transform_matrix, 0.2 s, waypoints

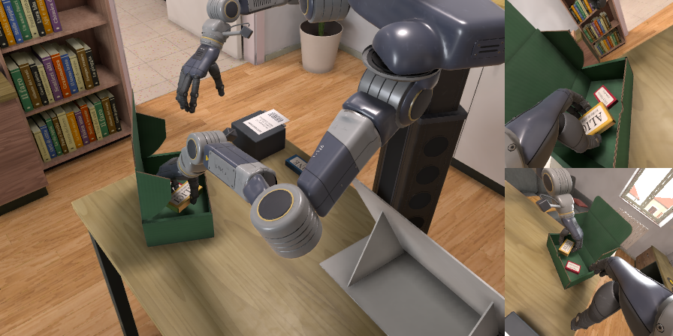R 384 -215 198, -4 15 -99, 77 63 7, 96, tips 15 -11 123, 21 104 125, 3 104 125, -12 105 122, -28 103 103. L 472 2 77, 0 1 -100, -66 76 0, 43, tips 16 -15 125, 21 -74 126, 4 -73 125, -12 -73 122, -27 -68 109. Base. Camera 447 888 903, -12 -75 -65, -98 17 -1
right matrix: -0.632 0.774 -0.036 0.384 0.762 0.630 0.153 -0.215 0.141 0.069 -0.988 0.198; gripper: 0.096; thumb: 0.015 -0.011 0.123; index: 0.021 0.104 0.125; middle: 0.003 0.104 0.125; ring: -0.012 0.105 0.122; little: -0.028 0.103 0.103
left matrix: -0.755 -0.655 0.002 0.472 -0.655 0.755 0.006 0.002 -0.006 0.003 -1.000 0.077; gripper: 0.043; thumb: 0.016 -0.015 0.125; index: 0.021 -0.074 0.126; middle: 0.004 -0.073 0.125; ring: -0.012 -0.073 0.122; little: -0.027 -0.068 0.109
base: 0.000 0.000 0.000

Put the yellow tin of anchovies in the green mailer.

right matrix: -0.632 0.774 -0.037 0.385 0.762 0.630 0.153 -0.215 0.142 0.069 -0.987 0.198; thumb: 0.015 -0.010 0.123; index: 0.021 0.103 0.125; middle: 0.004 0.104 0.125; ring: -0.012 0.105 0.121
left matrix: -0.756 -0.655 0.004 0.480 -0.655 0.756 0.005 0.010 -0.007 0.001 -1.000 0.042; gripper: 0.029; thumb: 0.016 -0.031 0.123; index: 0.021 -0.065 0.124; middle: 0.004 -0.068 0.124; ring: -0.012 -0.071 0.121
